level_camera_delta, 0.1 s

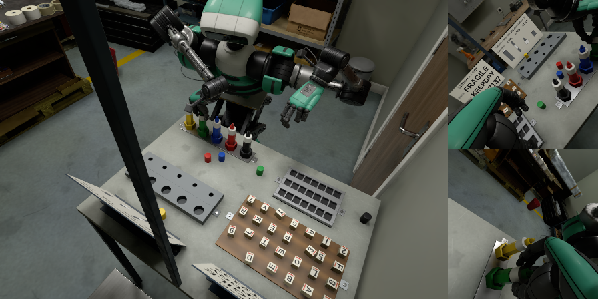R -65 670 777, 15 98 14, -68 0 73, 25, tips 15 25 125, 24 65 126, 6 65 125, -11 43 55, -22 42 50. L 246 576 655, 0 100 0, 77 0 64, 47, tips 15 -16 125, 24 -78 126, 7 -77 125, -10 -40 66, -21 -39 60. Base. Camera 1639, 2 75 67, 100 -3 0

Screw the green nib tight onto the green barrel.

R501500500495457503509t500495500i500506500m500506500r500499501l500499501 L500500500500500500499t500499500i500500500m500500500r500500499l500500500 B500500500
